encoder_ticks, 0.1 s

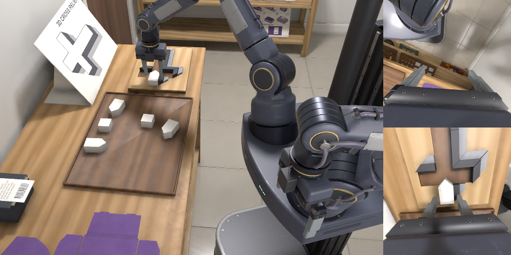R joints 52 32 8 82 -22 54 -105, 374 -576 66, 0 0 -100, -94 35 0, 48. L joints -34 -26 -17 120 -27 92 20, 230 278 296, 0 0 -100, 0 100 0, 110. Torso joints 463. Base. Camera 534 646 930, -18 -70 -69, -97 26 -1
2645,2409,2137,2984,1793,2657,857,48,1660,1749,1852,3417,1746,3093,2273,110,463,0,0,2048

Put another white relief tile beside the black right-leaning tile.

2601,2385,2132,3035,1782,2644,918,51,1660,1749,1851,3417,1746,3093,2272,110,463,0,0,2048
